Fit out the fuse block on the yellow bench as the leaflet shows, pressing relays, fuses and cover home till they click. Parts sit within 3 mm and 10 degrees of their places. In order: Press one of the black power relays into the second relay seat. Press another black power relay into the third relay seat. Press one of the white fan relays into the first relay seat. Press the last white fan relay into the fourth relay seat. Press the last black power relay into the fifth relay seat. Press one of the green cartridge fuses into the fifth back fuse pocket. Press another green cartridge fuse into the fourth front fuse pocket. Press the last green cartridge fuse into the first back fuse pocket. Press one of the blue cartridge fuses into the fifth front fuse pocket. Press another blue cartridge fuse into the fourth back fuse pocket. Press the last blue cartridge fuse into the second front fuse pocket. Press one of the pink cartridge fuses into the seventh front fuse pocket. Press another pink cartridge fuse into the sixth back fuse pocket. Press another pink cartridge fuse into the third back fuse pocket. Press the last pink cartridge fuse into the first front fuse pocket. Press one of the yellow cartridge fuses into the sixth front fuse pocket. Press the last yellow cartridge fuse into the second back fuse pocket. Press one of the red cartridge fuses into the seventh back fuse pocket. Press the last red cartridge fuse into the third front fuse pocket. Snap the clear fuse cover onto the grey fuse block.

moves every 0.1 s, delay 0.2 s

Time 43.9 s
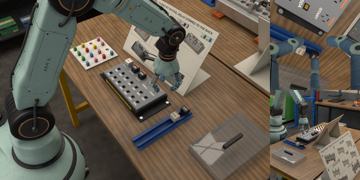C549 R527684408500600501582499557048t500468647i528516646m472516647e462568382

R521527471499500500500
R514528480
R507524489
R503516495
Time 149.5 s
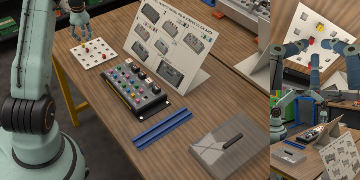C549 R433697506500600499583501556026t500479647i518511646m482510646e431591432

R499510502
hold
hold
R500500499
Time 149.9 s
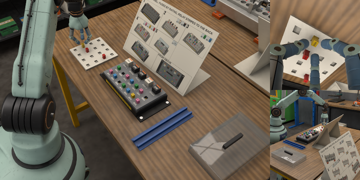C549 R432703508500600499582500557026t500479647i518511646m482510646e430594434

hold
R500502500
R500505500500498500500
R500507500
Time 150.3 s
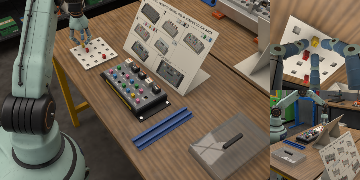C549 R432703508500600500582500557026t500479647i518511646m482510646e430594434

R500509500501499500500
R500509500t500506499i497498500m504498500
R500506500
R500503501t500505500i497498500m504498500
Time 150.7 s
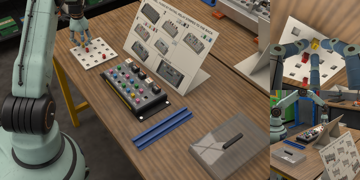C549 R432707508500600500581500558026t500479647i518511646m482510646e430595435

Rt500504500i497498500m504498500
R500500500t500504500i497498500m504498500
Rt500505500i496498500m504498500
Rt500501500i499500500m501499500
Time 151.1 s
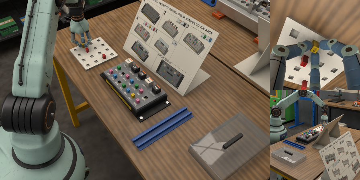C549 R432708508500600500581500558015t500486646i515508646m486508647e430596435

Rt500503498i495497497m505497497
Rt500506496i491495495m510494494
R500498500t500507496
R500492500
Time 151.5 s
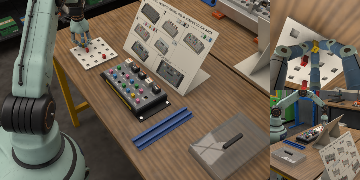C549 R432708508500600501581500558013t500487646i513508646m488507647e430595435

R503483497
R508474491
R516470483i491495495
R524472475
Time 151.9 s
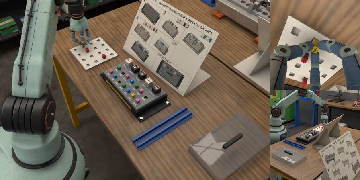C549 R432703507500600501581499558012t500488646i513507646m488507646e431591432

R530476468499501500500
R533482465
R534487464
R535490463
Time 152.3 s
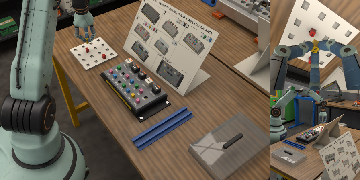C549 R443691496500600501582500558011t500488646i513507646m488507646e436580420

R536493462
R536496462
R535499463
R535501463
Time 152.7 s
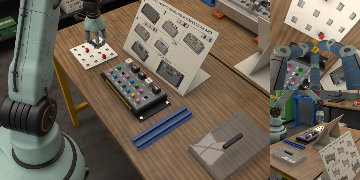C549 R458687479500600501582500558011t500488646i513507646m488507646e441572409

R536504462499501499500
R535507463
R532510466
R528514471
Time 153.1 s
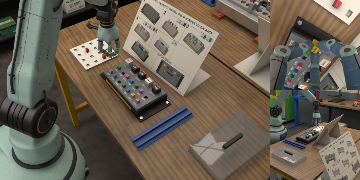C549 R474688462500600500582500557011t500488646i513507646m488507646e446569400

R520515480
R510514489
R504510495
R501504499500501500500
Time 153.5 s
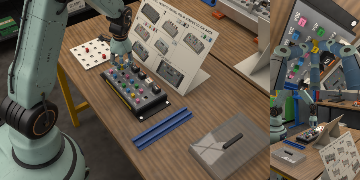C549 R484694451500600500582500557011t500488646i513507646m488507646e450569399

hold
hold
hold
R500501500
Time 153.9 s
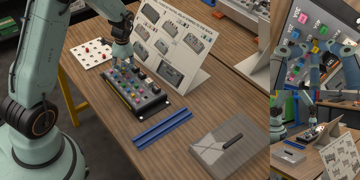C549 R484696451500600500583500556011t500488646i513507646m488507646e451570400

R499503499500501499500
R499504499
R499504500501501500500
R500505500
R500505500
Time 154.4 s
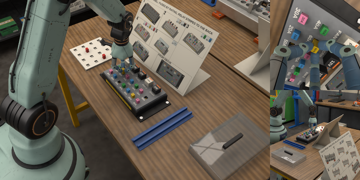C549 R484697450501600500583499556011t500488646i513507646m488507646e451570400

R500505500
R500505500
R500505500
R500504500
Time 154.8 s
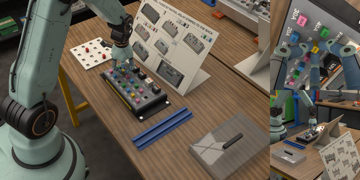C549 R484699450500600501583499555011t500488646i513507646m488507646e452571401

R500503500
hold
Ri491497496m509496496
hold
Rt500504498i493497497m507497497
R500501500t500501499i498499499m502499499
R500500500t500499500i501500500m499500500
Rt500497500i503501500m497501500
R500499500t500497500m497501500
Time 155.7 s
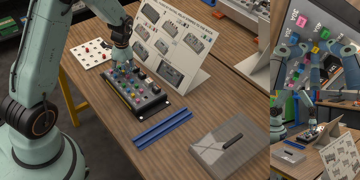C549 R484700450500600501583499555013t500487646i514508646m487507646e452571401

R500492501i502501500m498501500
R498484504t500496500i502502500m497502500
R488479516t500496500m497502500
R479478530499499500500t500496500
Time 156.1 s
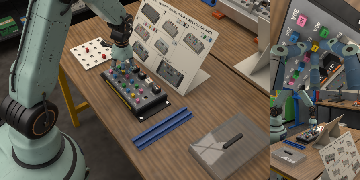C549 R484696451500600501583499555020t500484646i517509646m485509646e450570400

R473485540t500497501i501501501
R471495544
R469503545
R470509543
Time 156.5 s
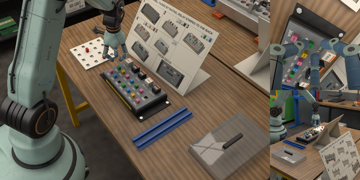C549 R473690467501600500583499556026t500479646i518511647m482510646e446571405

R473519539501499501500
R478526534
R486526522
R494521510
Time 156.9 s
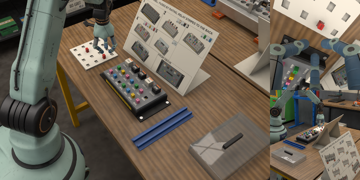C549 R462697484500600500582500557026t500479647i518511647m482510646e444580418

R498511502
R500504500500500500500
hold
hold
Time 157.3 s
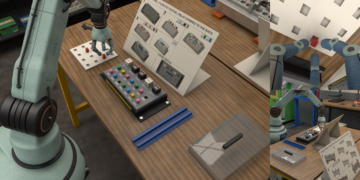C549 R460703487500600500582500557026t500479647i518511647m482510646e444583422

R500503500500498500500
R499506499501497500500
R499509500
R500510500500499500500t500505500i495497500m504498500
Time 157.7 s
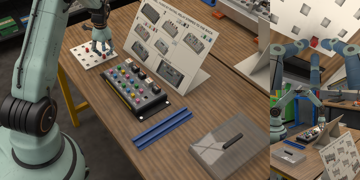C549 R460704487500600500581500558026t500479647i518511647m482510646e444584422

R500508500
R500504500t500505500i495497500
Rt500505500i495497500m504498500
Rt500505500i495497500m504498500
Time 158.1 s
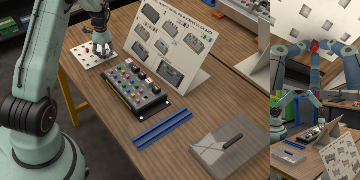C549 R460708487500600500581500559017t500484647i514508647m486508646e444585424

Rt500503500i497498500m504498500
Rt500503498i495497497m503498498
R500501500t500506496i491495494m507495495
Rt500508495i489494493m509494494
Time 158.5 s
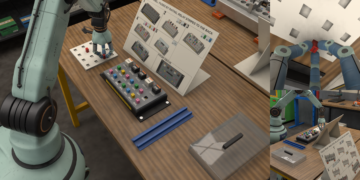C549 R460707487500600500581500559013t500486647i512507648m487508647e444585424

R500499500i491494494m510495495
R500494500t500507497i492495495
R501487498m510496495
R505477492
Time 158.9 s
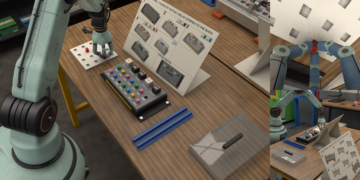C549 R460707487500600500581500559011t500487646i511507646m487507646e444585423

R511470484
R519470472
R527474463
R530480458499501500500
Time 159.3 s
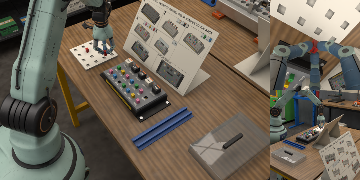C549 R464695480500600501581499559011t500487646i511507646m487507646e444577414

R531485456
R532489455
R532492454
R532496454
